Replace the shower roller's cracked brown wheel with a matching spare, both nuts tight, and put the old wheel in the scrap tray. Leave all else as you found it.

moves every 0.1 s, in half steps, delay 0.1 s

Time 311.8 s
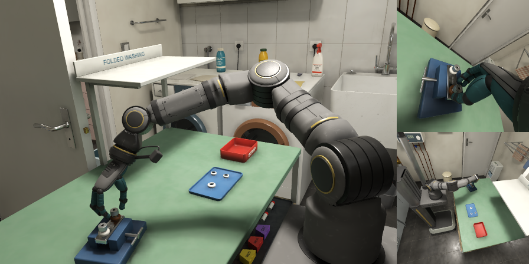C522 R446611406502600502412502452027t513519605i520559605m505559605e541539423

R504506500499640502500
R502496505500630504500e445372296
R499486508502622507500e446414305
R497478508502624507500m501499500e453452332
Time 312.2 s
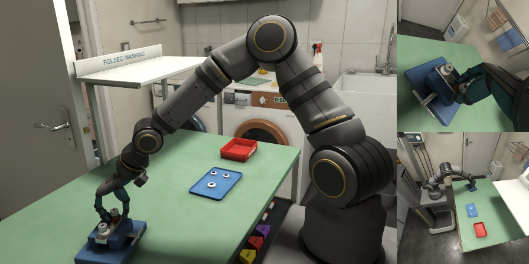C522 R447613405504600500401504513028t513519605i520559605m505560606e536521403

R495478507504632508500m501499499e453482361
R493482506504642506500
R493484506507650505500
R496490505508654503500
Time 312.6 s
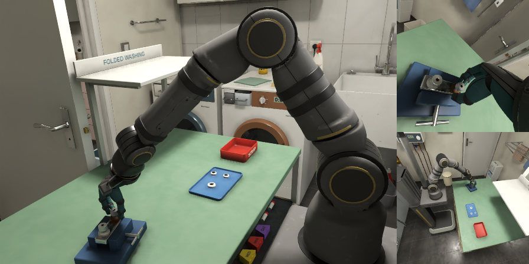C522 R447611405502600498432503573027t513519605i520559605m506559605e528516380

R497494501506654502500
R501496498504654500500
R501498496503652499500
R502500494501636498500t500506500i500495500m500496501
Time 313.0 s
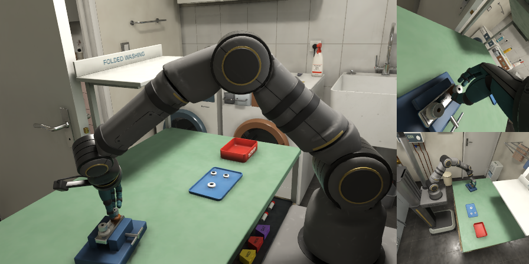C522 R446611406499600499507501600027t513519605i520559605m506559605e517524374

R502500494501606498500
R501500496501570498500i500494500m500495500
Rt500505500i500494500m500494500
Rt499505500i500494500m500494500
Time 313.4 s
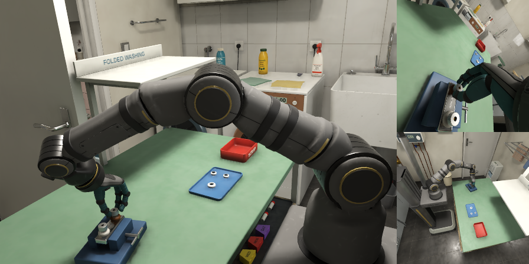C522 R446611406500600500561500579016t513525605i520553606m506554605e506538374

Rt499500500i500499500m500494500
R502500501500502500500t500504499i500497499m499498499
R500500500t501508497i499495498m499498498
Rt501510497m499498498
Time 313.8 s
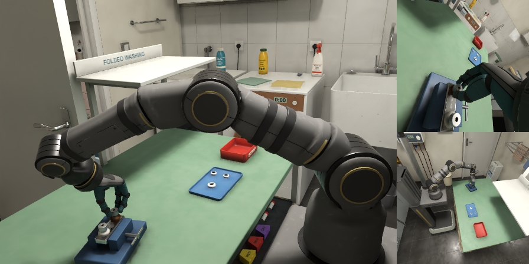C522 R446611406500600500563500578014t513525605i520552606m505551606e505538374

hold
Rt501508498m500497499
R502498501500492500500i499494498
R502498501500476500500
R501498503500448500500
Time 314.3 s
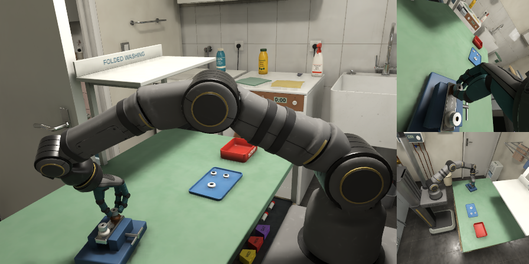C522 R446611406500600500561500579012t513526604i520552606m505551605e506538374

R501498503500412500500t501509497
R501498503500380500500
R501498503498360499500e583408507
R502498501498350499500t501510497m500497498
